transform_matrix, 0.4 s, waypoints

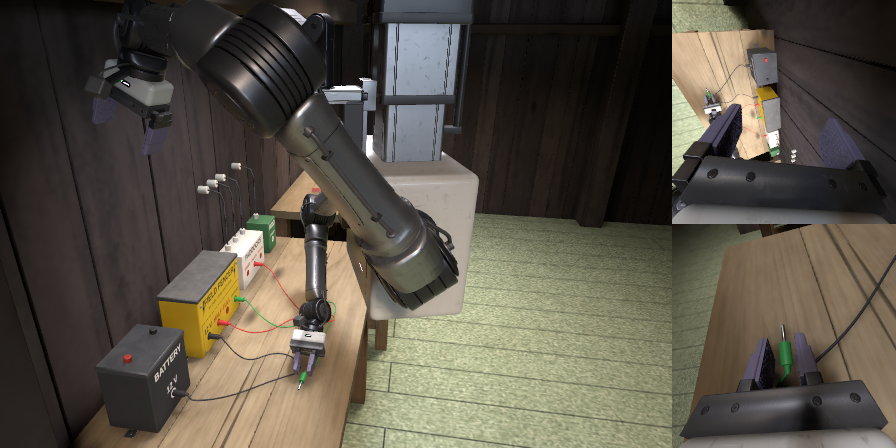R 197 -179 32, 27 83 -48, 95 -31 0, 28. L 486 31 735, 38 -18 -91, 79 -45 42, 94. Base. Camera 243 834 887, -12 -91 -39, -99 13 0
right matrix: 0.152 0.950 0.274 0.197 0.459 -0.313 0.831 -0.179 0.875 0.000 -0.484 0.032; gripper: 0.028
left matrix: 0.479 0.790 0.382 0.486 0.877 -0.446 -0.178 0.031 0.030 0.420 -0.907 0.735; gripper: 0.094
base: 0.000 0.000 0.000

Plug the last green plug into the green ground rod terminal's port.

right matrix: 0.152 0.950 0.274 0.197 0.461 -0.313 0.830 -0.178 0.874 0.000 -0.485 0.022; gripper: 0.000
left matrix: 0.476 0.794 0.379 0.486 0.879 -0.445 -0.172 0.031 0.032 0.415 -0.909 0.734
